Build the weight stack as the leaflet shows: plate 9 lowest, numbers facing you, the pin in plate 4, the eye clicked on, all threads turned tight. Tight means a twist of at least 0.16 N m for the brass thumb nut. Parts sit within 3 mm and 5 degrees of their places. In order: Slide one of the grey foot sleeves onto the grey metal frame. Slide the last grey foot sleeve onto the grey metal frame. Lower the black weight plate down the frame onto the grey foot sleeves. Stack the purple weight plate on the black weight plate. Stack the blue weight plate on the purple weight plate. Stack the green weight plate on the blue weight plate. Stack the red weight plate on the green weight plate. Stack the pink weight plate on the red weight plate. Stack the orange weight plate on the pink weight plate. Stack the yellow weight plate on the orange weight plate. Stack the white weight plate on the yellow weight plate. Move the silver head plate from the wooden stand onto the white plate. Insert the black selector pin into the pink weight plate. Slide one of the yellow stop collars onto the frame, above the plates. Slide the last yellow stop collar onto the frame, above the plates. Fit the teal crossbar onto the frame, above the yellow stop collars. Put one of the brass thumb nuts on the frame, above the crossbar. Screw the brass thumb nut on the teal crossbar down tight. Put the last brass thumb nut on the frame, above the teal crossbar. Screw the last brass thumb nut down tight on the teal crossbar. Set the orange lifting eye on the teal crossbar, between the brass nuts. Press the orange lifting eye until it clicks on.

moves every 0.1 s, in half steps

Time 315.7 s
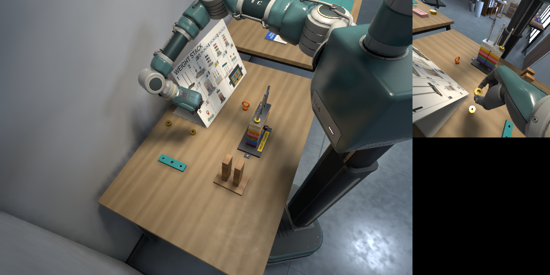C555 R485673407511594533596499470007t516531624i516561626m507545564r490543557l478542552e507589441

R533456497500578498500l500500499e552488552
R533456497500580498500
R533456497500580500500t501511497i501490497m500500499
R535458498500578500500t501509497i501491497
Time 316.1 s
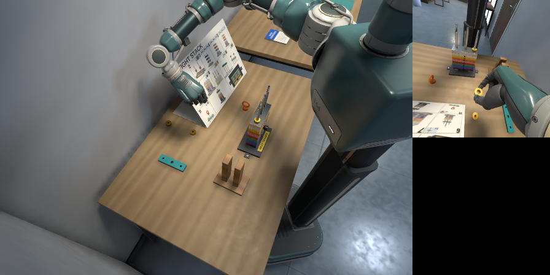C555 R492664406528594522563499422008t516530625i515561625m507545563r489543556l478542551e522587453

R535456498500578500500t501508498i501493498
R535456498500580500500t501507498i501494498m500500501
R537458498500580498500t501506499i501495499m500499502r500500501l501500501
R537458498498578498500m499499503r500499502l501499502
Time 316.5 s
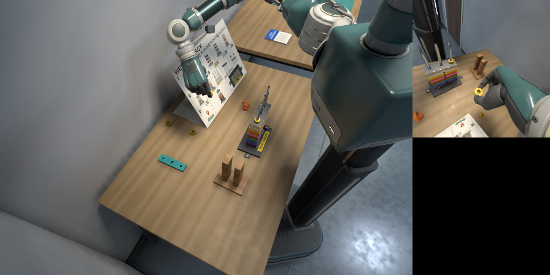C555 R500654405535593503508500400008t516530624i515562626m507545563r490543557l478542551e546587465

R538458496500576500500l501499502
R538462496500570500500t500505499i501493498m500500502r500499502e628518514
R536464496500562500500t500506499l500500501e614524503
R536464496500548500500t500507498i501492497
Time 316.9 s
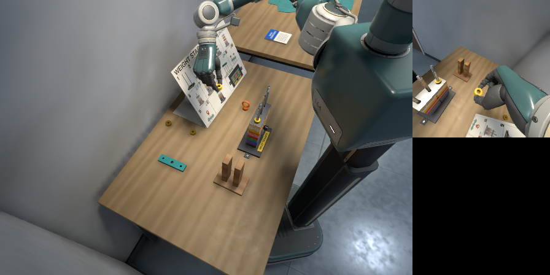C555 R507646404532594485456500410008t516530625i516562626m507544566r490541559l478541553e572591469

R534466495500536500500t501509497i501491497m500500499r500501499l500500499
R528476496498520498500t501510497i501490497m500500498r500501498l500501498
R519484496498508498500t501511497i501489497r500501498
R509492498t501510498i501491498m500501498r500501498
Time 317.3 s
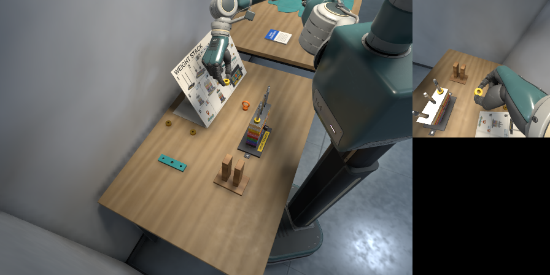C555 R513640403529593479441500419007t516530624i515561625m507544565r490542557l478541552e585593467

Rt501506499i501494499
Rm500500501r500500501l501500501
Rt501505499i501494498m500499502r500499502l501499502
Rm500499503
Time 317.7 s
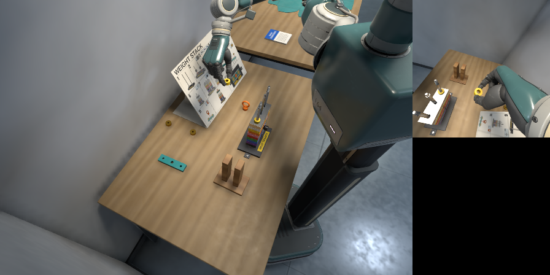C555 R513640403529593479441500419008t516530625i516561626m507545565r490543558l478541553e585593467

Rr500499501
hold
R498500498
hold
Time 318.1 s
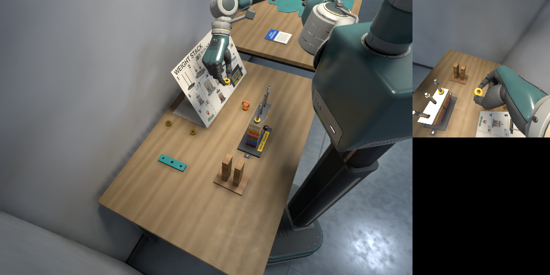C555 R513640403529593479441500419008t516530625i516561626m507544566r490542559l478541553e585593467

hold
hold
B499502496
B496507484
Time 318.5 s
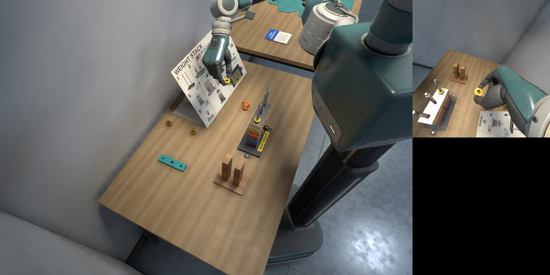C555 R514640403529593479441500420008t516530625i516561626m507544566r490542559l478541553e586593467

B493515467
B490522451
R508496493 B488528440
B486530434
